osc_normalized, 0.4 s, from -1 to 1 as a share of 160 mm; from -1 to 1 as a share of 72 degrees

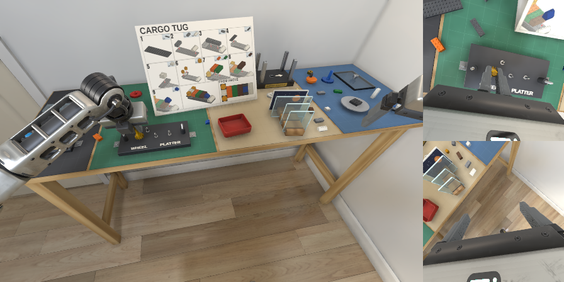R 345 -406 1008, 36 -22 -91, -53 -85 0, 110. L 561 185 861, 43 2 -90, 7 -100 1, 11. Base. Camera 119 -8 1263, 67 -7 -74, -10 -100 0

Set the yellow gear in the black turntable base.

[0.000, 0.000, 0.000, 0.000, 0.000, 0.000, -1.00, 0.000, 0.002, -0.035, 0.001, 0.002, 0.000, 1.00, 0.000, 0.000, 0.000]
